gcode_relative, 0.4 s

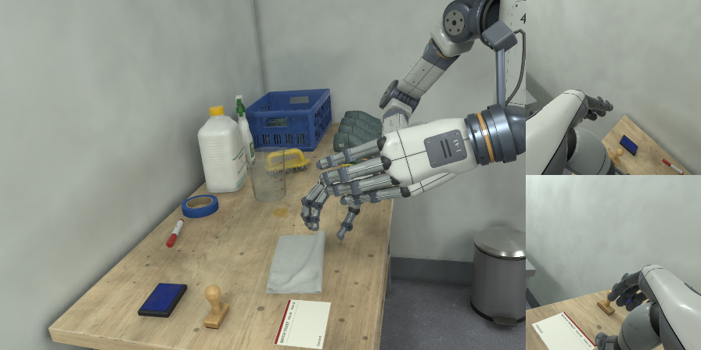R 443 -166 153, 56 19 -81, 83 -21 52, 45, tips 15 17 124, 21 77 125, 4 77 125, -13 77 121, -28 79 109. L 508 24 364, 11 -92 -37, -99 -11 -3, 96, tips 15 12 123, 21 -106 124, 4 -106 125, -13 -107 122, -28 -104 102. Camera 849 467 568, -38 -85 -36, -89 45 -12

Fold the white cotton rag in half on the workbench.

T1 G91 G1 X-14.4 Y10.1 Z2.5 A2.2 B-1.0 C-1.1 S45.0
